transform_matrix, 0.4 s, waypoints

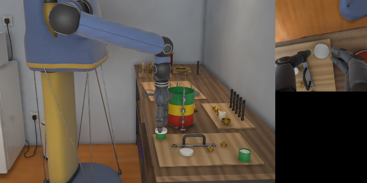R 595 -562 78, 1 1 -100, 0 100 1, 64, tips 0 -44 177, 15 42 178, -15 43 178. Base. Camera 753 -2024 677, -17 94 -29, 98 18 0
matrix: -1.000 -0.005 0.007 0.595 -0.005 1.000 0.008 -0.562 -0.007 0.008 -1.000 0.078; gripper: 0.064; thumb: 0.000 -0.044 0.177; index: 0.015 0.042 0.178; middle: -0.015 0.043 0.178
base: 0.000 0.000 0.000

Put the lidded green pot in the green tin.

matrix: -1.000 -0.005 0.007 0.596 -0.005 1.000 0.008 -0.561 -0.007 0.008 -1.000 0.060; index: 0.015 0.043 0.178; middle: -0.015 0.042 0.179
